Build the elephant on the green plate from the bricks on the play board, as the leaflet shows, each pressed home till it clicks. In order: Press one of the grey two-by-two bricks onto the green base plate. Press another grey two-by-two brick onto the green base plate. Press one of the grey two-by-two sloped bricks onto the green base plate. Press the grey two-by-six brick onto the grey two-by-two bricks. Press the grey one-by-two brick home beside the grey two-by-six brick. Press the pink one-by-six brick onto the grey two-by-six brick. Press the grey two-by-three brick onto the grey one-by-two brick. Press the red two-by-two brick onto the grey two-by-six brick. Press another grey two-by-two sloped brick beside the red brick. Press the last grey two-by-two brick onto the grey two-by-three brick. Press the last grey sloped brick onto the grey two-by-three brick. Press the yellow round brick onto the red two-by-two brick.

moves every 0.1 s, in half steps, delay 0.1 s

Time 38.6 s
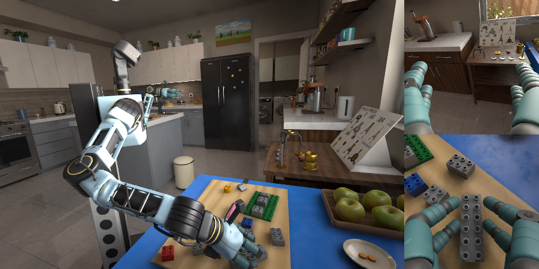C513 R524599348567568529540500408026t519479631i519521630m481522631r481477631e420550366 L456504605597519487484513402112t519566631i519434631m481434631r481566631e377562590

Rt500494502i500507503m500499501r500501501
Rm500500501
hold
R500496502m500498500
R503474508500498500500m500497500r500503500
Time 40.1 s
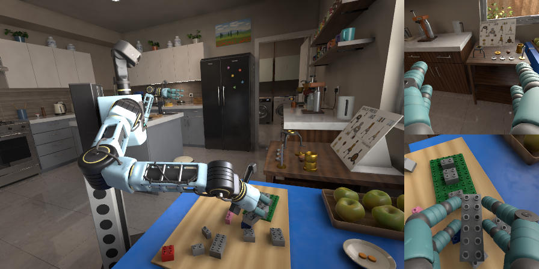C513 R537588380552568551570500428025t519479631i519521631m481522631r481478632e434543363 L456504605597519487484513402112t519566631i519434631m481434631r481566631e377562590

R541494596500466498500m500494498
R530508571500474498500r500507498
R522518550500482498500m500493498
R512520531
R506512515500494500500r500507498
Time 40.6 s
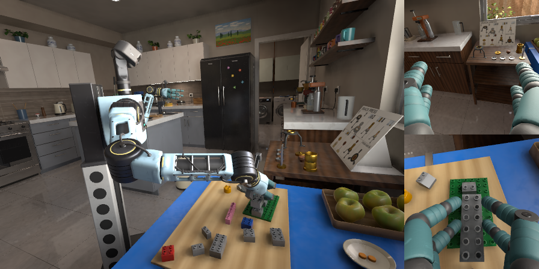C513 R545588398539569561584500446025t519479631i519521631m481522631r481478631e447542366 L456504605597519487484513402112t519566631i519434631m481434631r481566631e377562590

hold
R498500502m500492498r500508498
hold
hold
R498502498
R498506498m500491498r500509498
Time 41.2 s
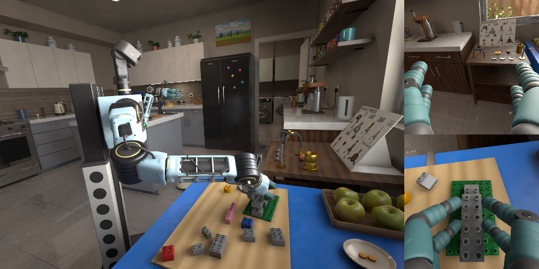C513 R546590400538569562585500448025t519479631i519521631m481522631r481478631e449543368 L456504605597519487484513402112t519566631i519434631m481434631r481566631e377562590

R498508498500498498500
R498508498
R498508498
R498508500500500500500r500509497
R498508500m500490497
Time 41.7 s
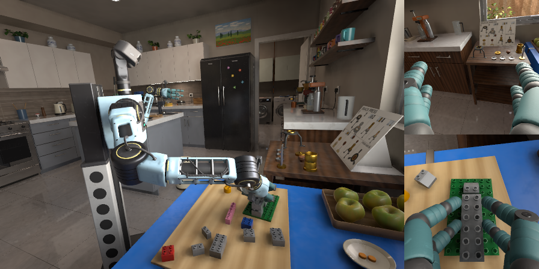C513 R546592400538568563586500449025t519479631i519521631m481522631r481478632e449544368 L456504605597519487484513402112t519566631i519434631m481434631r481566631e377562590

R498508502r500510497
hold
hold
hold
R498502500t500489500i500512500m500502498r500497498
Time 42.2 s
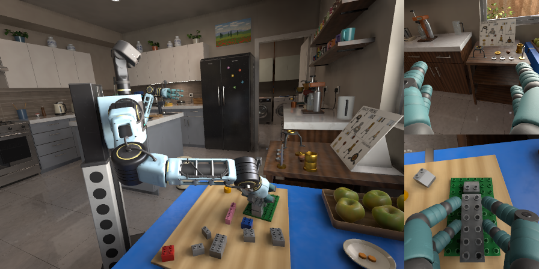C513 R546592400538568562586500449025t519479631i519521631m481522631r481479631e449545368 L456504605597519487484513402112t519566631i519434631m481434631r481566631e377562590

R498498500m500504498r500495498
Ri500510500m500505499r500494499
Rm500506500r500493500
Rm500506501r500494501
Rm500505501r500495501
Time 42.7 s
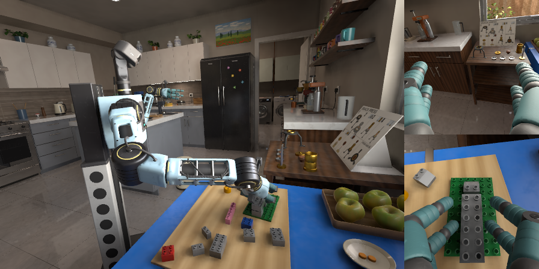C513 R546592400537568563586500449047t519468631i519532631m481527630r481472630e449545368 L456504605597519487484513402112t519566631i519434631m481434631r481566631e377562590

Rm500504501
Rr500498501
R498498500i500499500m500500501r500500501
R498488500t500507499i500488498m500488498r500511498
R498476500t500504500i500495500m500495500r500505500
R500468500t500511500i500488500m500488500r500512500
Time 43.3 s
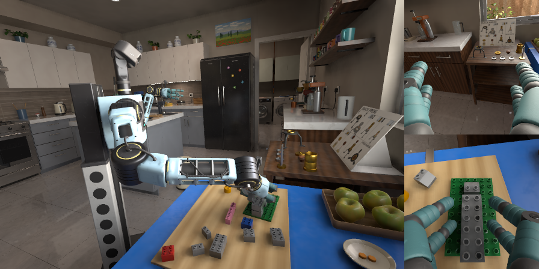C513 R546592400538568563586500449040t519471630i519527630m481527631r481473631e449544368 L456504605597519487484513402112t519566631i519434631m481434631r481566631e377562590

R500468500t500511501i500490501m500489501r500510501
R498474500t500511500i500489500m500489500r500511500
R498482500t500511500i500490500m500493500r500510500
Rt500509497i500485495m500485495r500515495
R498494498t500503500i500496500m500496500r500504500
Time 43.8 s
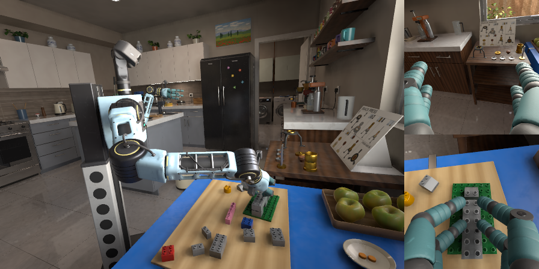C513 R546587400538568562586500449011t519487631i519514631m481514631r481486631e449542367 L456504605597519487484513402112t519566631i519434631m481434631r481566631e377562590

R498498498t500506498i500490496m500489496r500510496
R498500500t500515493i500479488m500479488r500521488
R498504500t500502500i500496499m500496499r500504499
R498504500t500503499i500494498m500493497r500507497
R498504500t500496502i500505503m500503502r500496502
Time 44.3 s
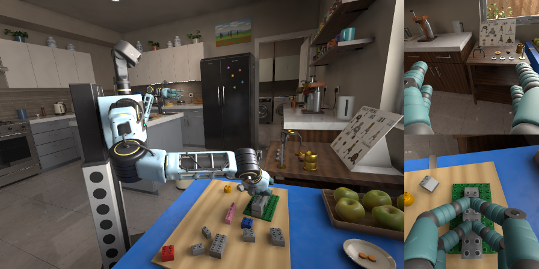C513 R546587400538568563586500449000t519492629i519505628m481506629r481494629e449542367 L456504605597519487484513402112t519566631i519434631m481434631r481566631e377562590

R498504500t500497502i500506503m500505502r500495502
R498504500
R498506500
R498508500
R498510500t500501500
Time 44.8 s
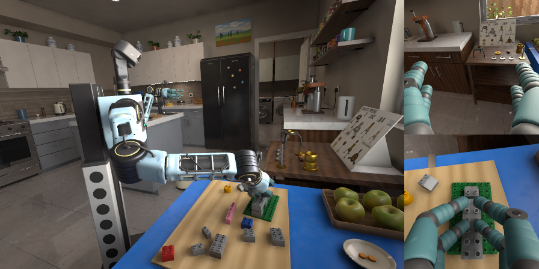C513 R546588400538568563586500449005t519489631i519510631m481511631r481489631e449542367 L456504605597519487484513402112t519566631i519434631m481434631r481566631e377562590

R500510500
R500510502
R500512502
R500516502m500499500r500501500
R500520502
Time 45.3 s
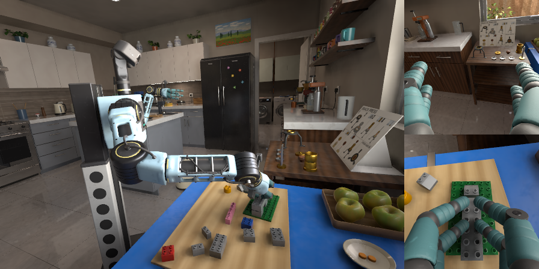C513 R546589400538568562586500449005t519490631i519510631m481511631r481488631e449543368 L456504605597518487484513402112t519566631i519434631m481434631r481566631e377562590

R500522502
R500526502r500502501
R500530502
Rm500499501
hold
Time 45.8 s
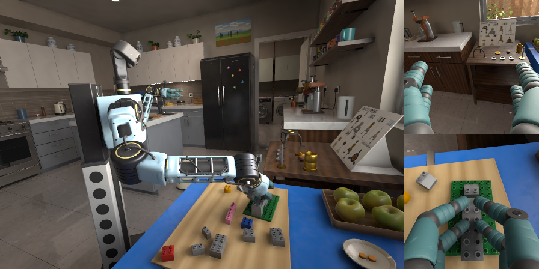C513 R546590400538568562586499448005t519490631i519510631m481512631r481489631e450544368 L455504605597518487484513402112t519566631i519434631m481434631r481566631e377562590

Rm500498501
Rm500497500
hold
Rr500502500
R502522502
R502504504m500497500
R502488504
R502484504
R500484502m500497499
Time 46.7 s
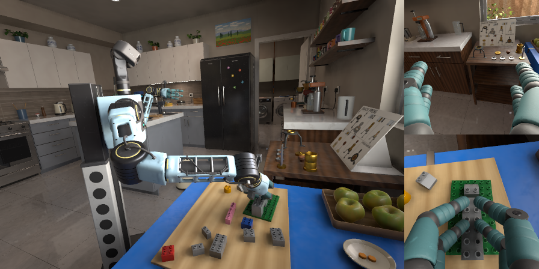C513 R546590400538569562586500448005t519490631i519510631m481511632r481489632e449544368 L456504605597518487484513402112t519566631i519434631m481434631r481566631e377562590

Rm500499499
Rm500501500r500499500
hold
hold
Rm500501500
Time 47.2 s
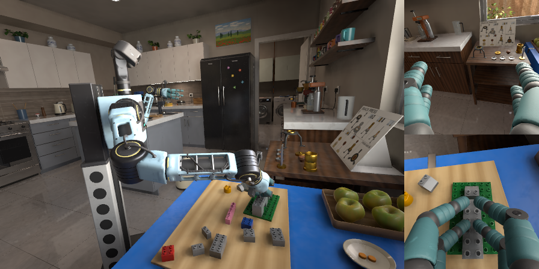C513 R546588401538568562586500449005t519490631i519510631m481509631r481490631e449543368 L456504605597519487484513402112t519566631i519434631m481434631r481566631e377562590

R498498500e499522510
Re499552526
Re501574542
Re506584556
Re514584567
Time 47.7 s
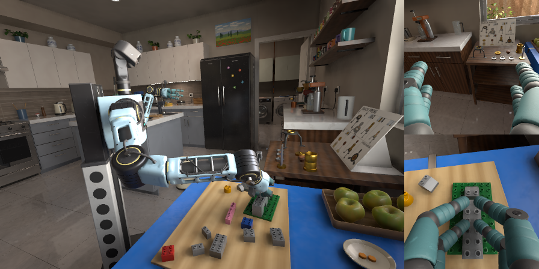C513 R546588401537568563586500449005t519490631i519510631m481510631r481489631e449549371 L456504605597519487484513402112t519566631i519434631m481434631r481566631e377562590

Re521580576
Re522562568
R498502500
hold
hold
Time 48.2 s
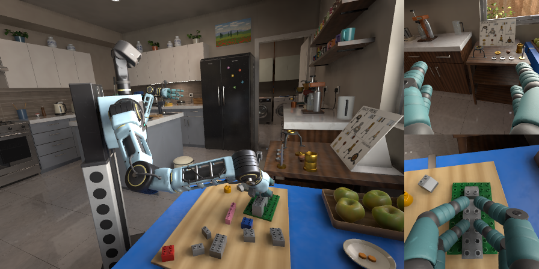C513 R546588400538568563586500449005t519490631i519510631m481510631r481489631e452563383 L456504605597519487484513402112t519566631i519434631m481434631r481566631e377562590

hold
hold
R487478493500502500500t500496500i500504500m500504500r500496500
R472462485500506500500t500484500i500516500m500516500r500484500
R444464470498514500500t500484500i500516500m500516500r500484500
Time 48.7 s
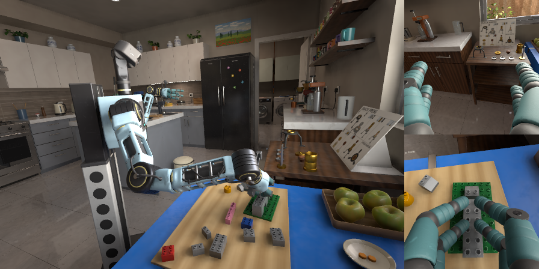C513 R545586400538568562585500448008t519488631i519512631m481512631r481488631e452564384 L456504605597519487484513402112t519566631i519434631m481434631r481566631e377562590

R416480455498522502500
R397500443498530502500
R386510439496534502500
R382518435496534504500
R382520433496534504500
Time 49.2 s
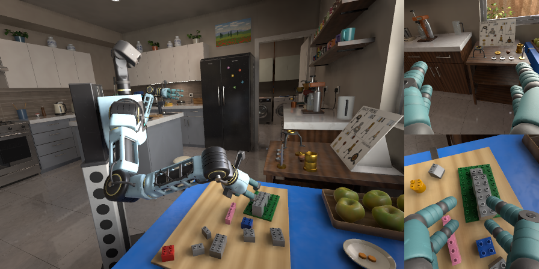C513 R529584390548570554575499434037t519473631i519527631m481527631r481473632e435568381 L456504605597519487484513402112t519566631i519434631m481434631r481566631e377562590

R382522433496534504500
R386522435496534504500
R395522442497532506500
R407522448499528506500
R427528458498522504500
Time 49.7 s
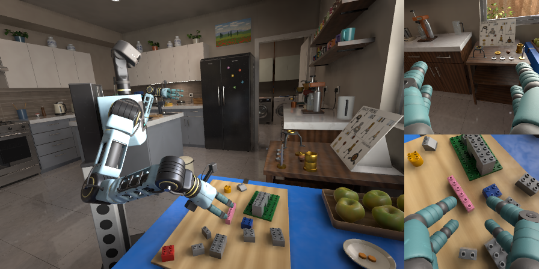C513 R507588377557572540558499418038t519473631i519527631m481527631r481473632e413573388 L456504605597519487484513402112t519566631i519434631m481434631r481566631e377562590

R446530470498516502500
R468524482500510502500
hold
hold
hold
